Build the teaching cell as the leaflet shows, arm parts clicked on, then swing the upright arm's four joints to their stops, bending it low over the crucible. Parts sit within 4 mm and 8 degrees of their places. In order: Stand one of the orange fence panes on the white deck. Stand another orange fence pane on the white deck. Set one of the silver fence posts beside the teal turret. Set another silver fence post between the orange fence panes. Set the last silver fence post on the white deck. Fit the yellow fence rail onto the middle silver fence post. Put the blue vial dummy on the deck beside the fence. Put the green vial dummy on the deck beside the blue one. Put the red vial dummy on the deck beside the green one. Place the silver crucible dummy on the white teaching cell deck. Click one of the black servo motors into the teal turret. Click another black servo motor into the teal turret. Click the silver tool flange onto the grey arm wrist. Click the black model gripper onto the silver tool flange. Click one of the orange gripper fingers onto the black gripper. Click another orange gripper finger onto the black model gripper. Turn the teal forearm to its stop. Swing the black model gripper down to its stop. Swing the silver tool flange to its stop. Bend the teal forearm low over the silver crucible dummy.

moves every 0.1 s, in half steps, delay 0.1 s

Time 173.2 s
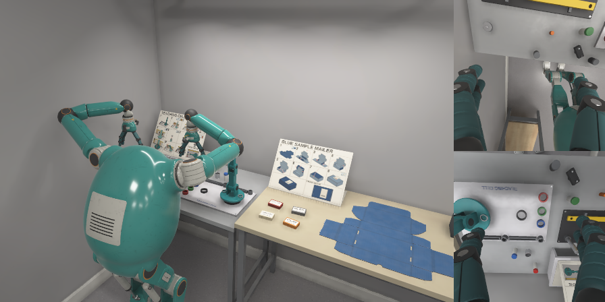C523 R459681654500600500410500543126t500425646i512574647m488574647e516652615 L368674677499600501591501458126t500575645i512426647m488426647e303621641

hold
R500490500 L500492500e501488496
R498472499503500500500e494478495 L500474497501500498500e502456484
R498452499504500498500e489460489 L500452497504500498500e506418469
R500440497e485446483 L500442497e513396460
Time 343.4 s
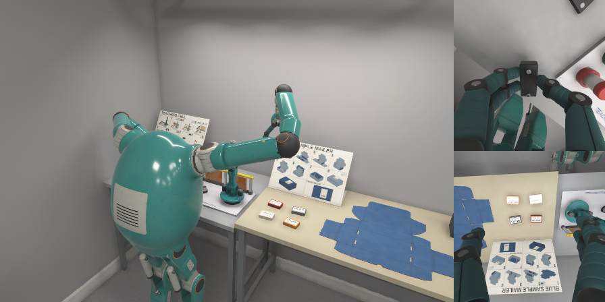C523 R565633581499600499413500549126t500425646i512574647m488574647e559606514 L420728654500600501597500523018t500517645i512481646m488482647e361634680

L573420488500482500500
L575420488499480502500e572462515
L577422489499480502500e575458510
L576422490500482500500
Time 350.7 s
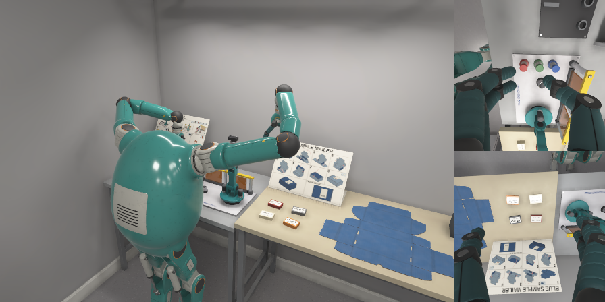C523 R565633581499600499413500549126t500425646i512574647m488574647e559606514 L433691670500600501551500586038t500528646i512473647m488473646e359617677

L418564530502498501500
L418562530
L418564530
L418564530
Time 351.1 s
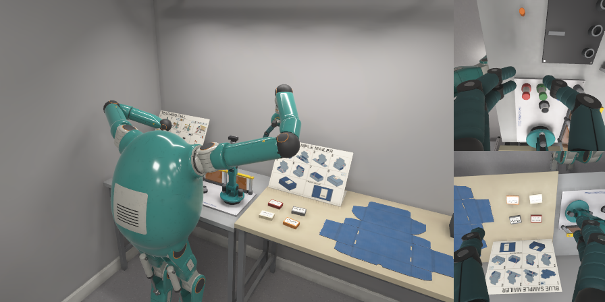C523 R565632581499600499413500549126t500425646i512574647m488574647e559606514 L415705676499600501551499586038t500528646i512473647m488473646e344621671

L421564530
L429562526500498500500
L440558522
L456552514
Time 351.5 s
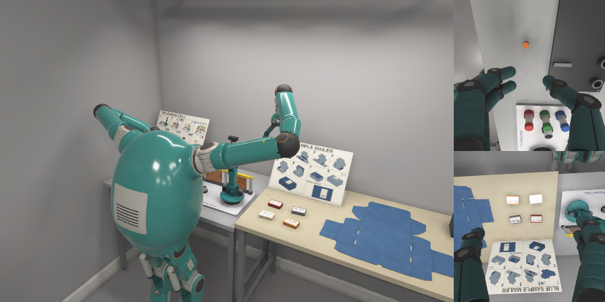C523 R565632581499600499413500549126t500425646i512574647m488574647e559606514 L400717681499600501550500586038t500528646i512473647m488473646e337623666

L471544511
L485538506
L495532504e508506509
L499520502e511504509
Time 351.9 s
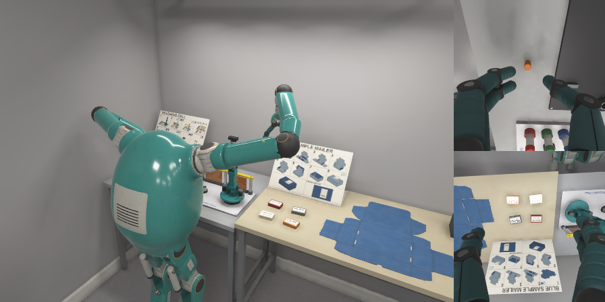C523 R565632581499600499413500549126t500425646i512574647m488574647e559606514 L393727684499600501550500586038t500528646i512473647m488473646e335626665

hold
hold
hold
L500516497t500496500i500504500m500504500
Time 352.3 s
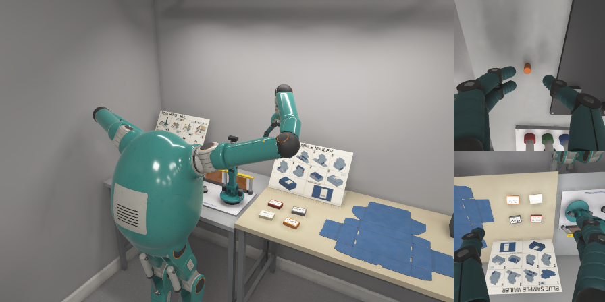C523 R565633581499600499413500549126t500425646i512574647m488574647e559606514 L393729684499600501550500586038t500528646i512473647m488473646e337626666

L501534498t500495500i500505500
L500546500t500495500i500505500m500504500
L500548500t500495500i500505500m500504500
L500540500t500495500i500505500m500504500
